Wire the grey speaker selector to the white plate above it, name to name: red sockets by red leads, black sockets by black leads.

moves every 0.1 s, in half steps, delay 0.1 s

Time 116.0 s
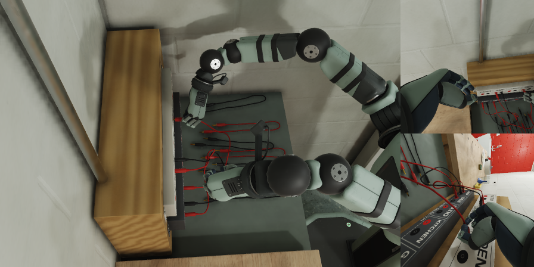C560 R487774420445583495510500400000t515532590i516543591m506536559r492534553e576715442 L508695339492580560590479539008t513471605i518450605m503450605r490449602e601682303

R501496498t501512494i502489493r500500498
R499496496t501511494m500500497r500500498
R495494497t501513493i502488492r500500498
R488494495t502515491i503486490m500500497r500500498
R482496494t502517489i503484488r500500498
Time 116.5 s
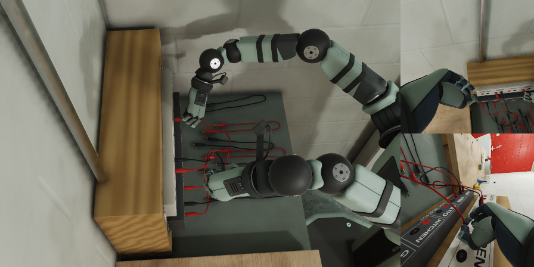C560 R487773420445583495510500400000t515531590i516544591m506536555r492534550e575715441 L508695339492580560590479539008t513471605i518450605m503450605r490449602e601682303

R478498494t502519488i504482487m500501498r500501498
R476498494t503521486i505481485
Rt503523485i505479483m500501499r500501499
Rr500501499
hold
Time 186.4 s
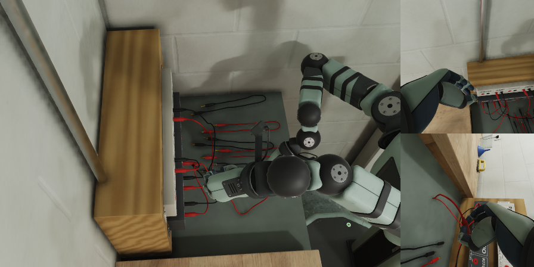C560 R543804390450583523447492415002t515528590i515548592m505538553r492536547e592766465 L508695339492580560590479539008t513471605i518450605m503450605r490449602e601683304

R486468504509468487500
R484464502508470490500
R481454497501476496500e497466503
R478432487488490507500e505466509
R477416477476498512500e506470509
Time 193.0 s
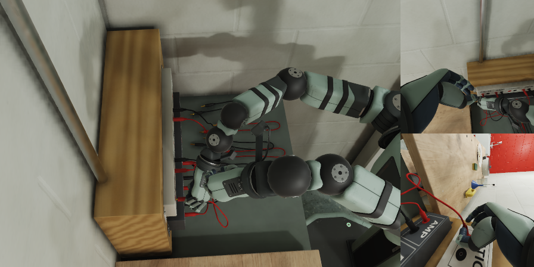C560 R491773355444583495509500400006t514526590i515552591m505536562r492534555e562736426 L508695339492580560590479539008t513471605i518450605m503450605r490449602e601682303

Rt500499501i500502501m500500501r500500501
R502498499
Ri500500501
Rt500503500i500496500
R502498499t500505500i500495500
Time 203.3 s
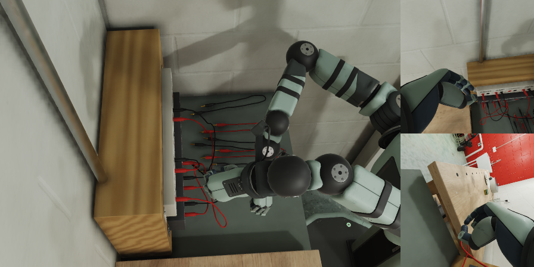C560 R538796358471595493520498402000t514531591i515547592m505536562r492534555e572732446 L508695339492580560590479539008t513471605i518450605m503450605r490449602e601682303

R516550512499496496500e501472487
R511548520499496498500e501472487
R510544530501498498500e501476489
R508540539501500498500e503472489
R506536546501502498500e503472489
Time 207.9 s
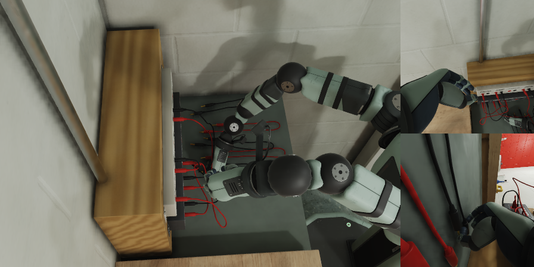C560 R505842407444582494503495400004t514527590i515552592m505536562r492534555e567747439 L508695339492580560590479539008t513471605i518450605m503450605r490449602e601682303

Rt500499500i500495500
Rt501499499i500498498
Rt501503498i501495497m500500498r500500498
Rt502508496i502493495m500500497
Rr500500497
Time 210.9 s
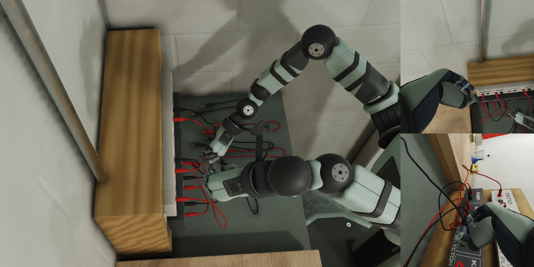C560 R503800404443582501474483405002t516528590i515548592m505538553r492536547e577711440 L508695339492580560590479539008t513471605i518450605m503450605r490449602e601682303

R462520514501472502500t501509496i502492495
R473524509500480500500t501510495i502490494
R486524504500486500500t501512494i502489493
R496512501t501510495i502490494
Rt500506498i500494497
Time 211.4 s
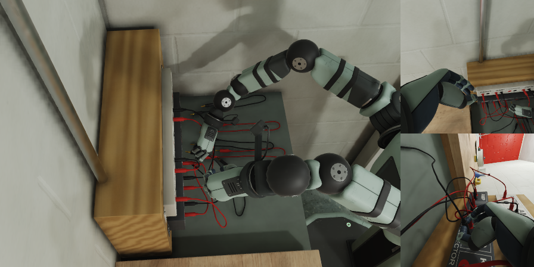C560 R494807407444582487497483402002t515528590i516548592m505538553r492536547e571726441 L508695339492580560590479539008t513471605i518450605m503450605r490449602e601682303

hold
hold
Rt502506497
hold
hold
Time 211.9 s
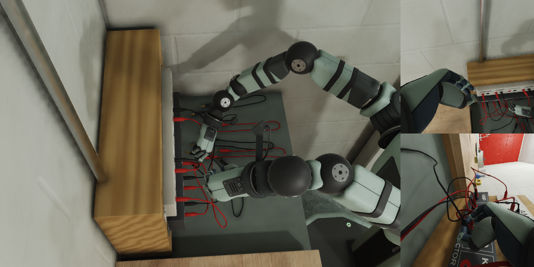C560 R494807407444582487498483402002t515528591i515548592m505538553r492536547e570727441 L508695339492580560590479539008t513471605i518450605m503450605r490449602e601682303

hold
hold
R502496491493498496500
R503494487487498491500
R502494491
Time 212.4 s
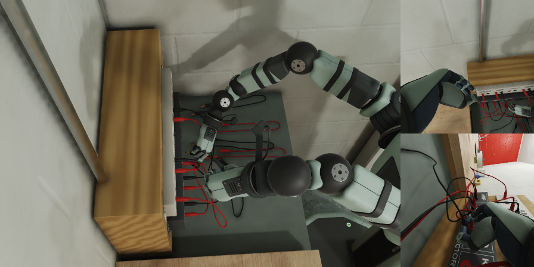C560 R494807406446583484498479402002t516528590i515548592m505538553r492536547e570729442 L508695339492580560590479539008t513471605i518450605m503450605r490449602e601682303

R503496495498500499500
hold
hold
hold
hold
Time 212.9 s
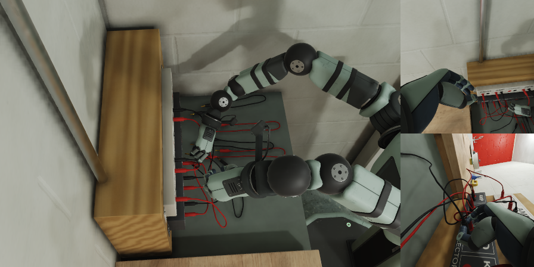C560 R494806405448583482497477403002t516528590i515548592m505538553r492536547e570730442 L508695339492580560590479539008t513471605i518450605m503450605r490449602e601682303

hold
R499498498t499506497
R497498495
R495498495
R493500496
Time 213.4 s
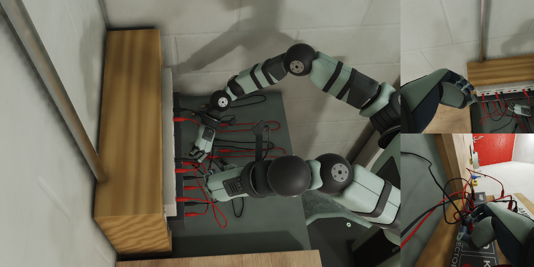C560 R493806405448583482497477403002t515528590i515548592m505538553r492536547e570730442 L508695339492580560590479539008t513471605i518450605m503450605r490449602e601682303

R491500496
R493498498
R503498497t501508497i502493496
hold
Ri501493496
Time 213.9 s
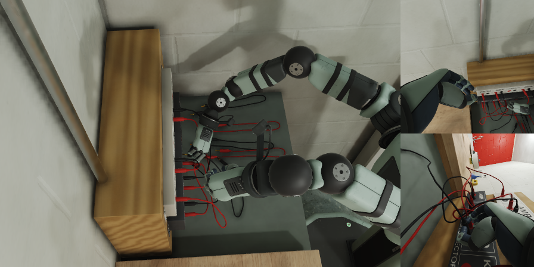C560 R492806405447583482497477403002t515528590i516547592m505538553r492536547e569732441 L508695339492580560590479539008t513471605i518450605m503450605r490449602e601682303

hold
hold
hold
Rt500507497
Rt500506497i501494497
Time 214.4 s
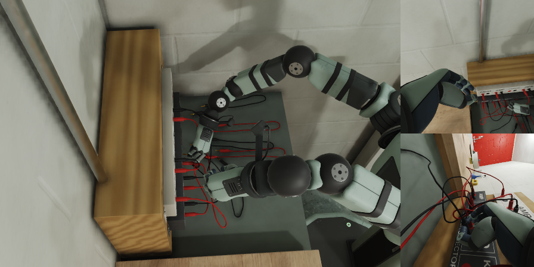C560 R492806405448583482497477403002t515528590i515547592m505538553r492536547e569731441 L508695339492580560590479539008t513471605i518450605m503450605r490449602e601682303

hold
hold
hold
hold
R510498499
R516498500
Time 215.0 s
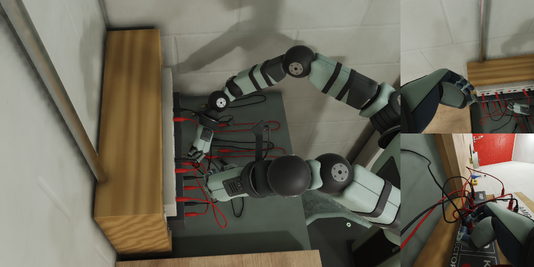C560 R492806405448583482497477403002t515528590i515547592m505538553r492536547e569731441 L508695339492580560590479539008t513471605i518450605m503450605r490449602e601682303

R512500499500500500500
R504500499
R502500499
hold
hold
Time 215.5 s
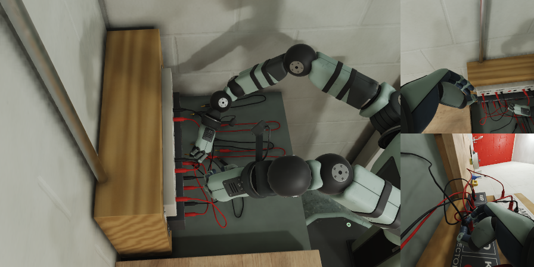C560 R494807405448583481498477403002t515528590i515548592m505538553r492536547e570730442 L508695339492580560590479539008t513471605i518450605m503450605r490449602e601682303

hold
hold
hold
hold
R499496498
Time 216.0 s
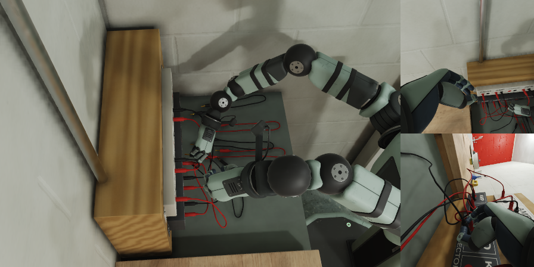C560 R494807405448583481497477403002t515528590i515548592m505538553r492536547e570730442 L508695339492580560590479539008t513471605i518450605m503450605r490449602e601682303

R496494499
R493496498
R493498498
R493498498
hold
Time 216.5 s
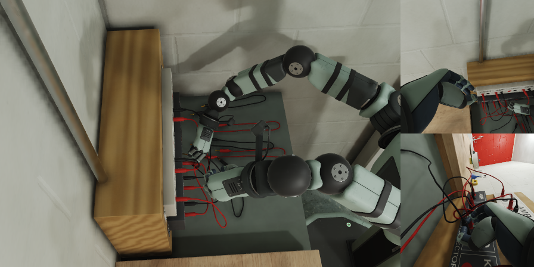C560 R492807405448583481497477403002t515528590i515547592m505538553r492536547e569732441 L508695339492580560590479539008t513471605i518450605m503450605r490449602e601682303

hold
Rt500508497i502493496
Rt499506497i501494497
Rt500506497
R501498498
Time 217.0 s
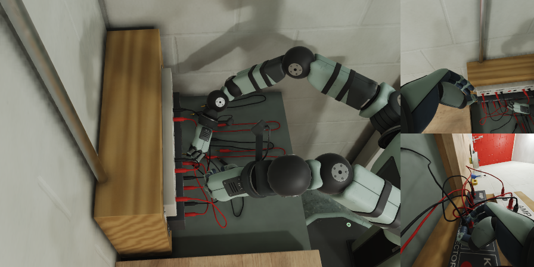C560 R491807405448583481497477403002t514528590i516547592m505538553r492536547e569732441 L508695339492580560590479539008t513471605i518450605m503450605r490449602e601682303

R497494503t500508496i501493496
R493494506t500507497i501494497
R490496503500500500500t500508497i501493496
R487496499t501509496i502491495
R487498499t501511495i502490494
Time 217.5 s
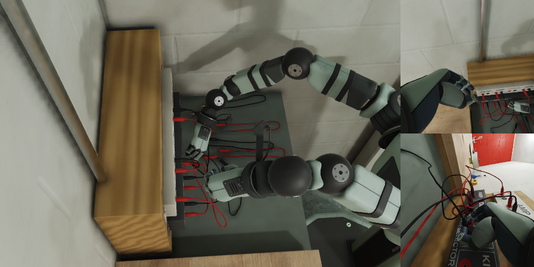C560 R490806406448583481498477403002t514528590i515548592m505538553r492536547e569734441 L508695339492580560590479539008t513471605i518450605m503450605r490449602e601682303

R491498498t501512494i502489493
R496496499t501513493i502487492
R498496499t500509496i501491495
Rt499502500i499497499
Rt500499500i500501500
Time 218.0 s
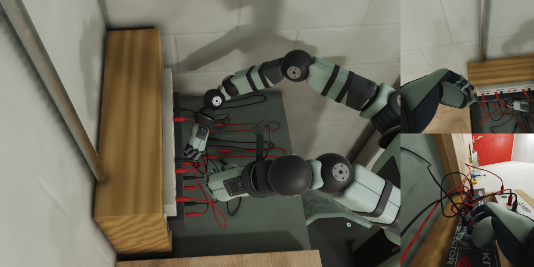C560 R488806406448583481498476403002t515528590i517547592m505538553r492536547e568735441 L508695339492580560590479539008t513471605i518450605m503450605r490449602e601682303

Ri500501500
Rt500499500i500501500
Rt500499500i500501500
Rt499496501i499504500
Rt499494500i499508499m500499504r500499503
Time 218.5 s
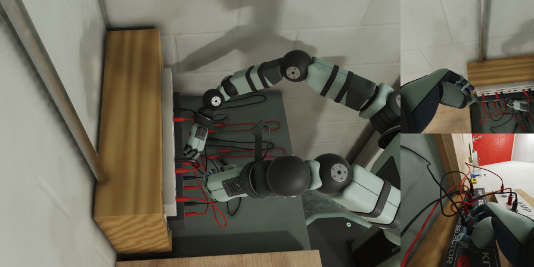C560 R488806406448583481498476403004t515526590i516549592m505538553r492536547e568735441 L508695339492580560590479539008t513471605i518450605m503450605r490449602e601682303

Rt499496500i498508499m500499506r500499504
Rt500499500i498507500m500499506r500500505
Rt500502500i498502500m500500505r500499505
R504498499i500499500m500500504r500499504
R508498498i500497500r500499503
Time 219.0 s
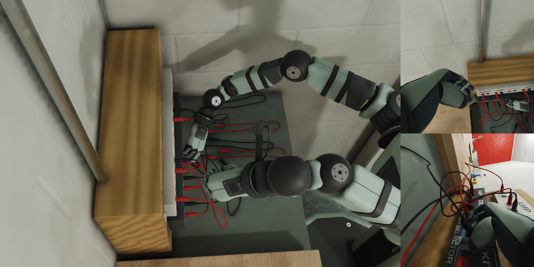C560 R488806406448583481498476403013t514522590i514558591m505536560r492535552e568735441 L508695339492580560590479539008t513471605i518450605m503450605r490449602e601682303

R515498500
R519498501t500501500r500500501
R525496502t500499500
R527496501t501504499i501496499m500500499r500500499
Rt500501500i500498500m500500501r500500501
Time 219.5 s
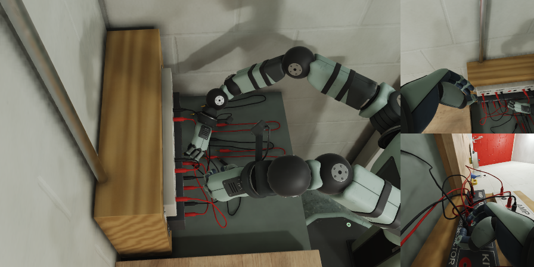C560 R491806407448583481498477403010t514523590i514555591m505536562r492534555e570732442 L508695339492580560590479539008t513471605i518450605m503450605r490449602e601682303

Rt500502500i500498500m500501500r500500501
Rt500498501i500501501m500500501
Rt500501500i500499500
R503498497t500500501i500501500
Rt500501500
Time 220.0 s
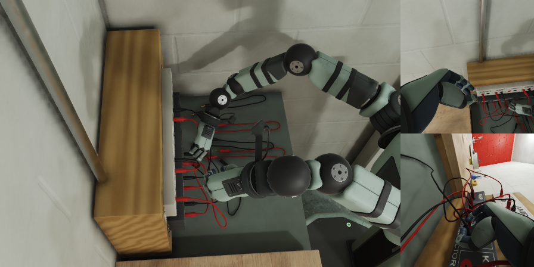C560 R493806407448583481498477403008t514525590i515554591m505536562r492534556e570731442 L508695339492580560590479539008t513471605i518450605m503450605r490449602e601682303

hold
hold
hold
hold
hold
